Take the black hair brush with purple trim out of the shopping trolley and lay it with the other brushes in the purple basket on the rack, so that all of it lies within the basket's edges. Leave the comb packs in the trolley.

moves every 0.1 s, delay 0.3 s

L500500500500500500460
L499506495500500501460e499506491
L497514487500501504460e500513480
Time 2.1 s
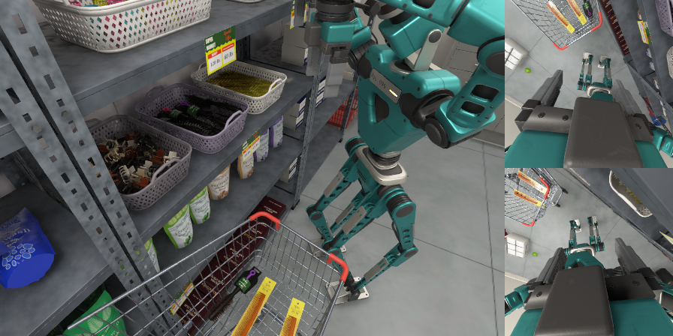C543 R536565466500600500479500598094e559536531 L538572398500600500478500598094e599535361

R499500499501501501500 L494523479500502506460
R499500499501501502500 L492530474500502508460e506522469
R499500499501501502500 L490536472500501509468e506528466
R499500499502501503500 L487540471501500510500e508531467
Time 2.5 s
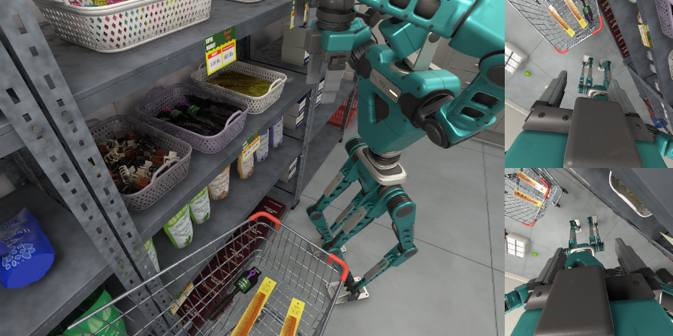C543 R536565466500600500479500598094e559536531 L537576394496600500479499598075e599538357

R498500499503502503500 L485543473501500511500e507534469
R498500499503502504500 L483544476500499512500e507533473
R497500499502502504500 L480544480501497512500e506528480
R498500500502502504500 L478545484501496511500e503524485
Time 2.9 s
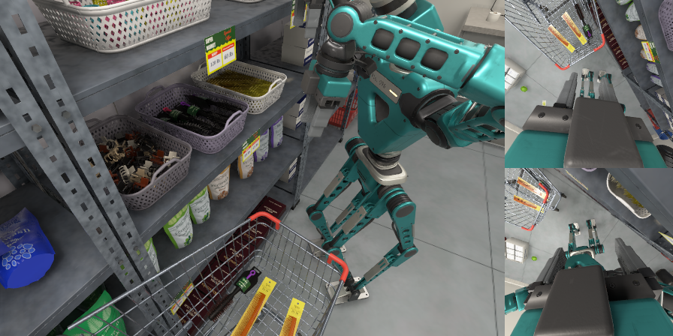C543 R536565466496600503481497598094e559536530 L532593382482598501481496598039e602550343

R497500500503502504500 L475545488502495510500e498519490
R497500499504502504500 L472544491503494510500e492518493
R497500499504502505500 L470543494503493509500e485522495
R497500499504502505500 L468543497503492508500e479520499
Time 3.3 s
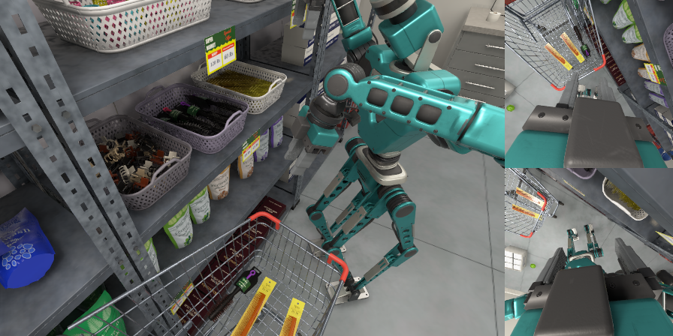C543 R535565466490599507484492598094e561534529 L523613373465594500478491597038e604563333

R498500499503502505500 L466542498504491507500
R497500499503502505500 L466541499505490506500
R497500499504502504500 L468542498505489505500e473520506
R498500499504502504500 L470544497505489505500e474525506
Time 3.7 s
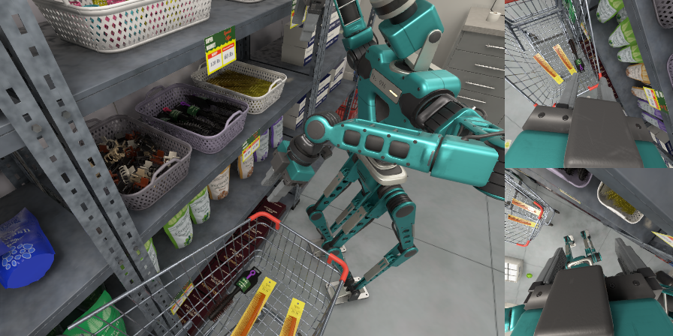C543 R533565465483598513488485598094e562533526 L510632371453589500469483594038e598571331

R498500499504502504500 L473546494505488504500
R498500499503501504500 L478547492504487504500
R497500499503501504500 L484549489503486503500
R498500500503501504500 L490550488502486502500
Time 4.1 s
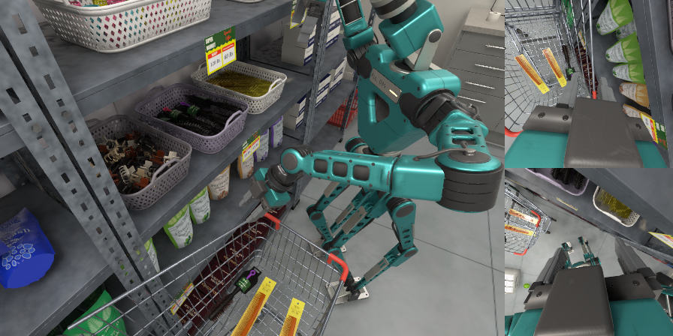C543 R532565465477595519492479597094e564531523 L496652370447585499456474586038e586580334

R499500499503501503500 L495548488502487502500
R499500499503501502500 L499544490501488502500
R498499499502501502500 L501539491501490501500
R499499500502501502500 L503535494501491501500
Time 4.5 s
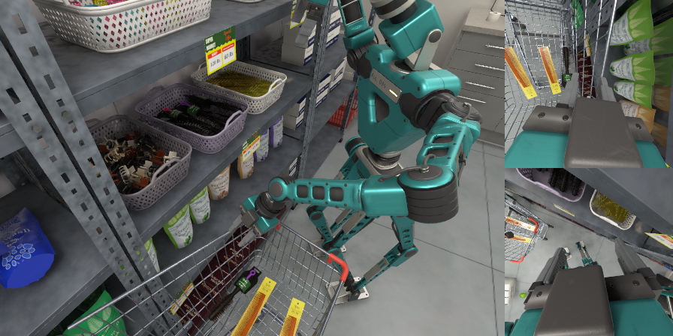C543 R531565464472593524495474596094e565530521 L490673365445583492441469574038e578591337

R500500500 L504529495500492501500
R500500500501500501500 L505524497500494501500e496513505
L503515499500496501500
L501506499
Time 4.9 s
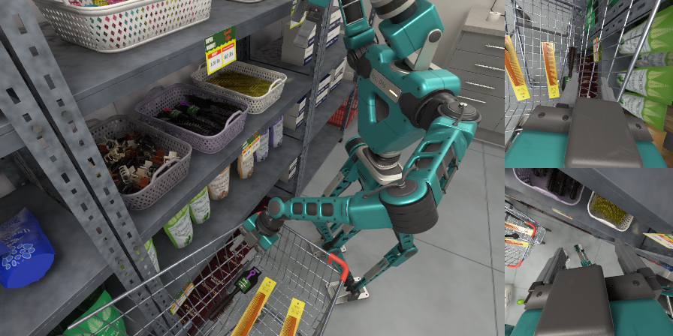C543 R531564464469591527498471596094e565529519 L491690362446583485431466564038e574603339

hold
hold
hold
R500502500 L500502500
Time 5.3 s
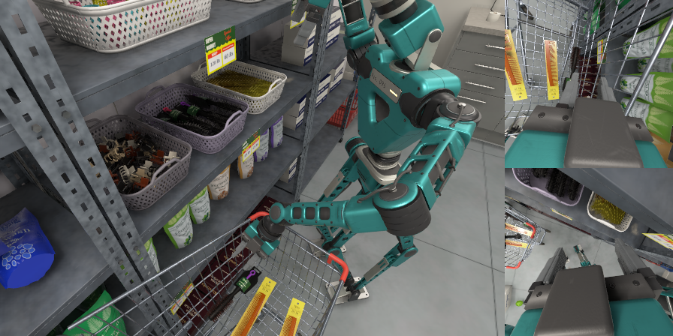C543 R531564464469591528498470595094e566529519 L492696361446582482428466560038e573607341

R500506500e502506499 L500506500e500506500
R499512500e502513499 L500512500e500513499
R499518500e501519499 L501518500e501518499
R500522500e499521500 L500522500e500521500
R500526500e498522501 L500526500e499525502
R500526500e499521501 L500525500e499524501
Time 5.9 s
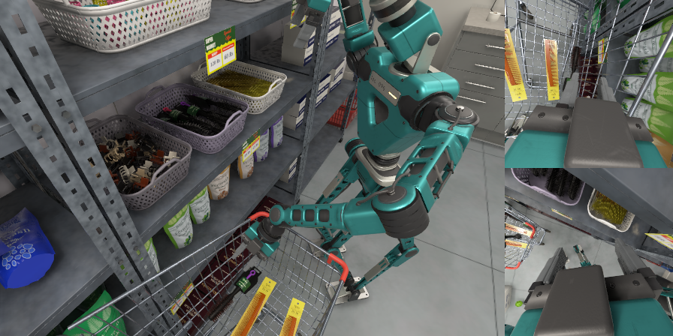C543 R531567464469591528498470595094e566532519 L492699361446582482428466561038e573610341

R500522500e500521500 L500522501e500522501
R500519500e500521500 L500520500e500520500
R500520500e500520500 L500520500e500520500
R500521500e500520500 L500520500e500520500
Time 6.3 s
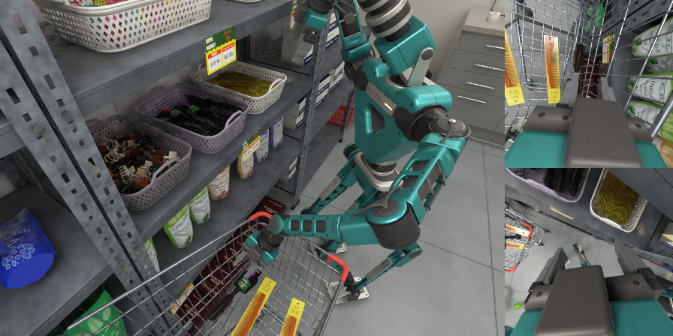C543 R530579464469591528498470595094e566541519 L492710361446582482428466560038e573620341

R500521500e500520500 L500521500e500521500
R500518500e500520500 L500519500e500519500
R500519500e500520500 L500519500e500520500
R500520500e500520500 L500519500e500520500
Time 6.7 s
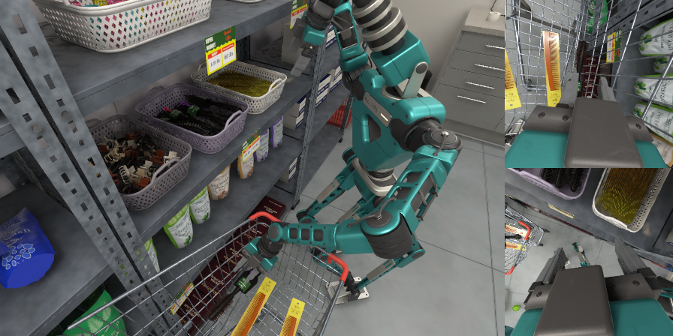C543 R530588464469591528498470595094e565551519 L492719361446582482428466560038e573629341

R500520500e500520500 L500520500e500520500
R500520500e500520500 L500520500e500520500
R500519500e500520500 L500519500e500519500
R500518500e501520499 L500518500e500519500
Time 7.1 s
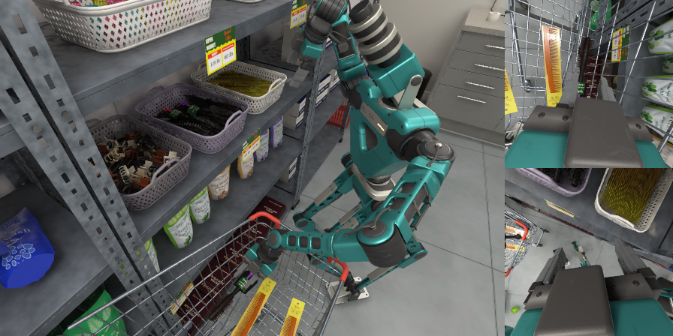C543 R530596464469591528498470595094e565559519 L492728361446582482428466561038e573638341

R500514500e502520498 L500514500e501517498
R500509500e501514499 L500509500e501511499
L500504500
hold
